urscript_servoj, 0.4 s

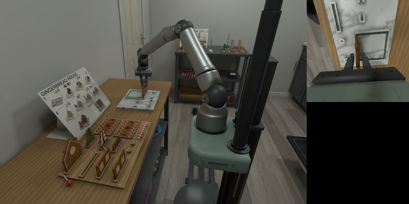R joints 53 40 20 86 -15 57 -121, 486 -373 106, 0 1 -100, 100 3 0, 23. Torso joints 520. Base. Camera 141 827 620, 20 -86 -47, -98 -22 -2
servoj([0.9335, 0.6999, 0.3523, 1.5060, -0.2609, 0.9912, -2.1133])
rq_move(202)
set_torso([0.520])
set_base([0.000, 0.000, 0.0000])

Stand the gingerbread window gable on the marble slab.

servoj([0.9385, 0.6558, 0.3651, 1.4778, -0.2442, 1.0618, -2.1227])
